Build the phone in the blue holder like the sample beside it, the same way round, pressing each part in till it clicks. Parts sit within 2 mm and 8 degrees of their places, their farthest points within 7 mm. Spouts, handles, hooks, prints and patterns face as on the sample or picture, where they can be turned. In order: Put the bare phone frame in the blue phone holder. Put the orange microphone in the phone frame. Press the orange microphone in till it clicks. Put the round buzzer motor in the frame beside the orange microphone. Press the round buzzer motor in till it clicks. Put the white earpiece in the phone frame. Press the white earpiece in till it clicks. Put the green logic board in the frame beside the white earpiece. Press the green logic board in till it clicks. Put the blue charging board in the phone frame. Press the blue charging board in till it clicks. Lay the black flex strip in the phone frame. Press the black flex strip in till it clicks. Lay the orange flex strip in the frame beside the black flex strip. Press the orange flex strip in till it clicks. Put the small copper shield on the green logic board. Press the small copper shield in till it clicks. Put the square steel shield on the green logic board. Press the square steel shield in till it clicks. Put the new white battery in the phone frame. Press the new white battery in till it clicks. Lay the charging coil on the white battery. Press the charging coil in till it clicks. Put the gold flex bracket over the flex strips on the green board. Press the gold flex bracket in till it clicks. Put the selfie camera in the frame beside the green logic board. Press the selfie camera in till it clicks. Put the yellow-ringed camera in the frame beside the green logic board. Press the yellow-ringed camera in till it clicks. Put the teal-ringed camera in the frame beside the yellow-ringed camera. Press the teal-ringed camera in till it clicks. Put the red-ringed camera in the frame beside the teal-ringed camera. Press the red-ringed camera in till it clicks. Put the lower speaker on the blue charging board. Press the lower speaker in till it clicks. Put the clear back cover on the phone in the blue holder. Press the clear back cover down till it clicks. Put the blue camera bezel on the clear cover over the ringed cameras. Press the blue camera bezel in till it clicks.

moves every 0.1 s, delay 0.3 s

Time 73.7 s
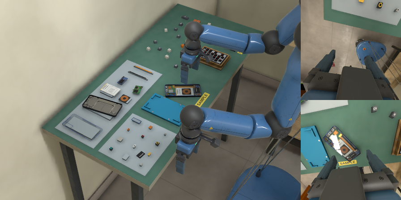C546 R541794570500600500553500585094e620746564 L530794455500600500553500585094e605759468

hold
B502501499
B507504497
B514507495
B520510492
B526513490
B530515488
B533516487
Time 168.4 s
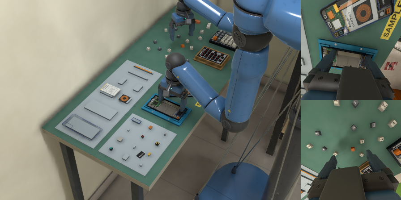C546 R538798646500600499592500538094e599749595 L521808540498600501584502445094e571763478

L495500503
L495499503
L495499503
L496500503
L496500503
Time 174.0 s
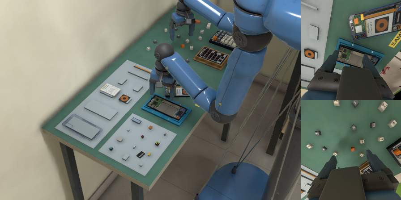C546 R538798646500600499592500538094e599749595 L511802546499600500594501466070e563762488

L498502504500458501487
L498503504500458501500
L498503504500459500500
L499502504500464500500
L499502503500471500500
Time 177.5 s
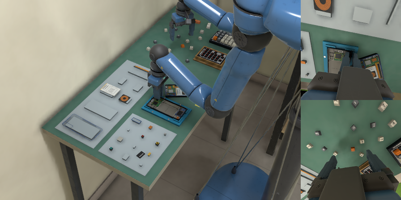C546 R538798646500600499592500538094e599749595 L507808553500600500555500584013e559761493

L500500499500500500497
hold
L501500500500500500497
hold
hold
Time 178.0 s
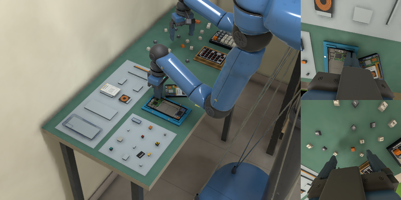C546 R538798646500600499592500538094e599749595 L507808552500600500555500584004e559761493

hold
hold
hold
hold
hold
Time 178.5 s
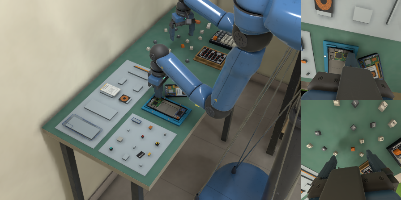C546 R538797646500600499592500538094e599749595 L507808552500600500555500584000e559761493

L501500501
hold
hold
L500501501
hold
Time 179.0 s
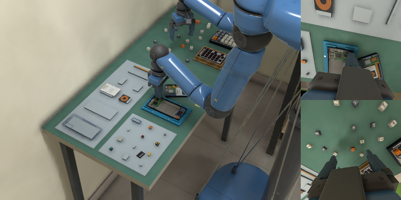C546 R538798646500600499592500538094e599749595 L507808553500600500555500584000e559761493

L500500501
hold
hold
hold
hold
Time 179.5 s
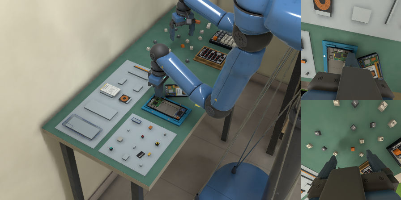C546 R538797646500600499592500538094e599749595 L508808553500600500555500584000e559761493

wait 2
L500499500
hold
L500498500500500500513
hold
L500499499
hold
L500500499
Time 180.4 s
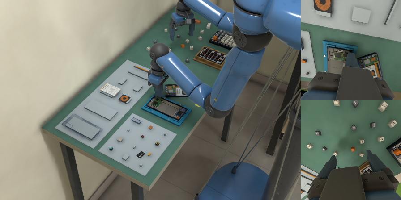C546 R538798646500600499592500538094e599749595 L507807553500600500555500584000e559761493

hold
L499501499
L500502500
L500502500
hold
L500501500
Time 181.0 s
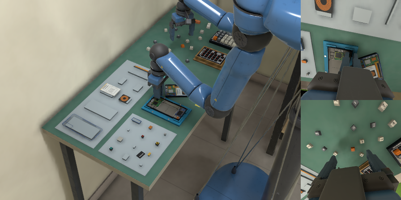C546 R538798646500600499592500538094e599749595 L507807553500600500555500584013e559761493

hold
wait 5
L501499499500500500497
hold
hold
L500500500
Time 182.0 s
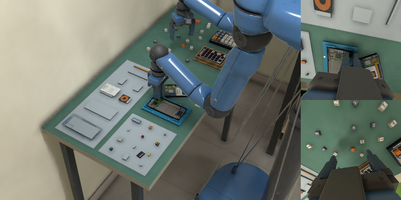C546 R538798646500600499592500538094e599749595 L507808553500600500555500584013e559761493

hold
L500500500500500500497
hold
L500500500500500500497
hold
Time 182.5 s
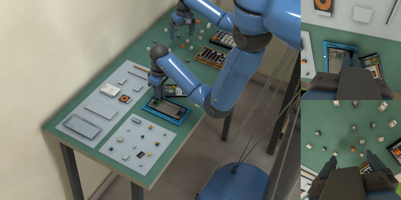C546 R538798646500600499592500538094e599749595 L507808552500600500555500584010e559761493

hold
L500499500
L500498500
L500497500
L500496500
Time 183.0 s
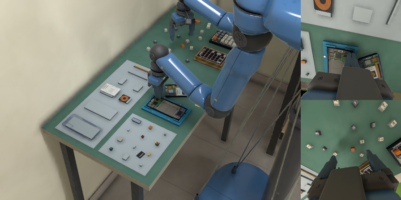C546 R538798646500600499592500538094e599749595 L507808552500600500555500584000e559761493

L500495500
L500495500
L500495499
L500496499
L501498500
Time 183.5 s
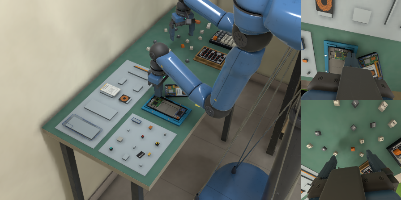C546 R538798646500600499592500538094e599749595 L507806553500600500555500584000e558761493

hold
hold
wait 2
L497498502502499499500
L492498504504499498500
L486498508506498496500
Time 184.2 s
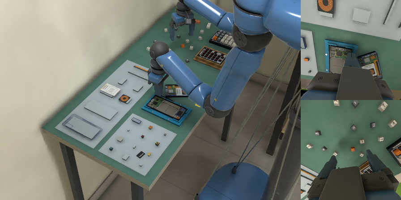C546 R538798646500600499592500538094e599749595 L507805552500600500555500584000e558761493

L481499512509497494500
L477500515512496493500
L474500516513495492500
L473500517514496492500
L473499517514496492500
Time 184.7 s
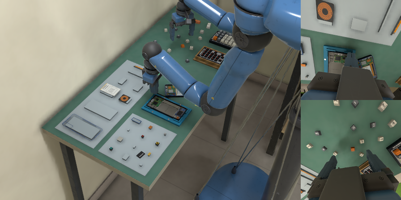C546 R538797646500600499592500538094e599749595 L500804557508599512551486585000e552759496

L473499517514495493500
L473500517515495493500
L473501517515496493500
L473502517514496494500
L476503515513496495500
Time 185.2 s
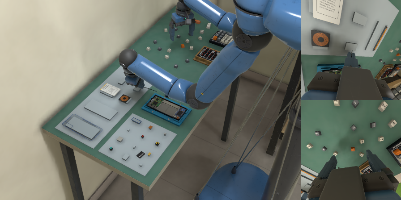C546 R538798646500600499592500538094e599749595 L487804566520591535540460582000e541755500

L481503512511497496500
L488503508507498498500
L494503504503499499500
L498503501501499500500
L500502500
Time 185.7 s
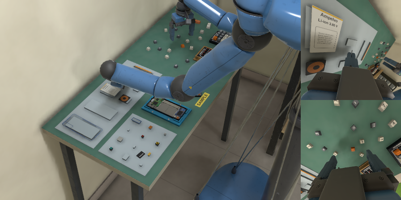C546 R538798646500600499592500538094e599749595 L473806576527576559528435570000e526747503

L501502500
L501502500
L500501500
hold
hold
